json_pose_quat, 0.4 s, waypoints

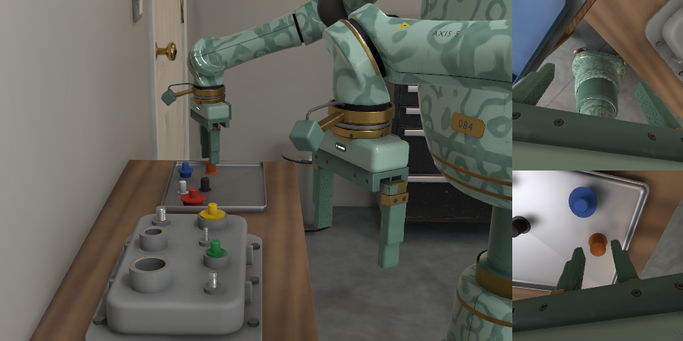R 206 -661 43, -1 0 -100, -9 -100 0, 36. L 397 90 191, 0 0 -100, 0 -100 0, 110. Base. Camera 868 689 525, -47 -82 -33, -87 49 1
{"right": {"position": [0.206, -0.661, 0.043], "rotation": [0.002, -0.999, 0.047, 0.008], "gripper": 0.036}, "left": {"position": [0.397, 0.090, 0.191], "rotation": [0.000, -1.000, 0.000, 0.000], "gripper": 0.110}, "base": [0.000, 0.000, 0.000]}

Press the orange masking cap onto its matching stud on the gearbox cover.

{"right": {"position": [0.206, -0.661, 0.029], "rotation": [-0.001, -0.999, 0.046, 0.008]}, "left": {"position": [0.397, 0.091, 0.191]}}
